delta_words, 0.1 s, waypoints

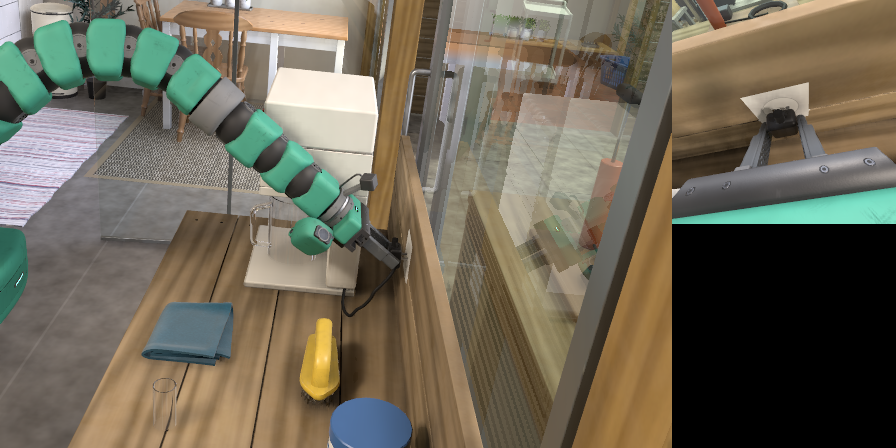R 157 589 1133, 80 60 -1, -2 0 -100, 35. Camera 1579, 4 43 90, 100 -10 0

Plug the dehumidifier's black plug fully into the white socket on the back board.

R right 10 tipaway 0 close 10
